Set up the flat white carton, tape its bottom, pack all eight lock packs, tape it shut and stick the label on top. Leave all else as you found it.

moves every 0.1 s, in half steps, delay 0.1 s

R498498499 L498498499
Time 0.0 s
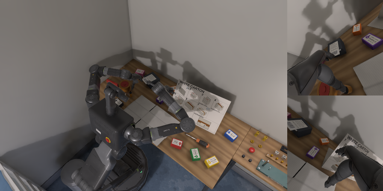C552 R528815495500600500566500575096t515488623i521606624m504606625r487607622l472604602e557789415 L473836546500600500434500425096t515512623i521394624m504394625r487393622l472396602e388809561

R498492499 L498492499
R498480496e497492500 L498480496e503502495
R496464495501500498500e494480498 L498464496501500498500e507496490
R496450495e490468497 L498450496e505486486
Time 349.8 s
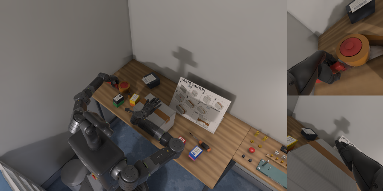C552 R499819464523592531555461574030t555604574i527644597m505653602r482645598l461621588e533789376 L421864570500600500444500417023t515473624i521436626m504435625r487435622l472434609e375802481

Lt500496500i500499500m500505500r500505500l501505500
Lt500495499i500504499m500501499r500506500l500505500
Lt501483495i500511497m500503498r500503499l500503500
Lt503472489i499516495m500506497r501505498
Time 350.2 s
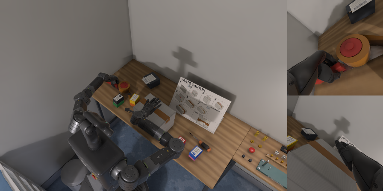C552 R499819464523592531555461574030t555604574i527644597m505653602r482645598l461621587e533789376 L421864570500600500444500417019t515472625i521438625m504438625r487439623l472439609e374802481

Lt503469487i499515495m500507497r501506498l501502500
Rl500500499 L505480493506500509500t503469487i499516494m500508497r501505498
L514452488515500523500t502470488
L526424481526500536500l500502499
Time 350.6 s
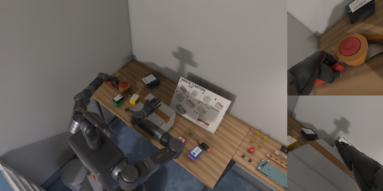C552 R499819464523592531555461574030t555604574i527644597m505653602r482645598l461621588e533789376 L421864570498600501444499417016t516470624i521438625m504439625r487440622l472440610e374802481

Rl499503496 L536406474532500545500i499518493l501503499
L549400466536500550500
Rl499503496 L559398459539500555500
L567394455541500556500e549484518
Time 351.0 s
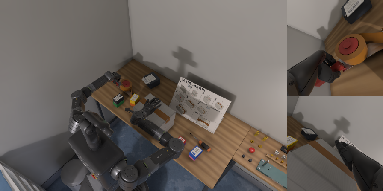C552 R499819464523592531555461574030t555604574i527644597m505653602r482645598l461620589e533789376 L425848567471594519444499417016t517469624i520438625m503439625r488440622l472441609e370797482

L569390451539500555500
L562382458533498546500
L550370464526500536500
L530386475515500523500t500471488r500502499l500501500
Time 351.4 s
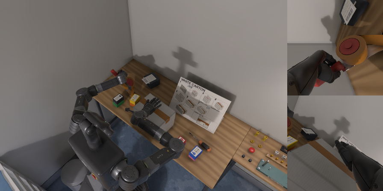C552 R499819464523592531555461574030t555604574i527644597m505653602r482645598l461620588e533790376 L438825559440569541444500417016t517469624i520438625m503439625r488440621l473442609e383793486

L513430485
L503474492502498504500
hold
L501496498501500498500
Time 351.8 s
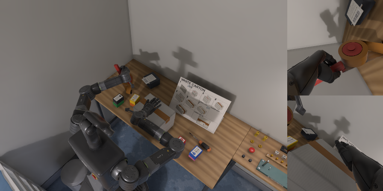C552 R499819464523592531555461574030t555604574i527644597m505653602r482645598l461620588e533790376 L440813556435562544444499417016t517469624i520438625m504439625r488440621l473441609e386791487

hold
hold
Lt499471488r500502500
L501494496
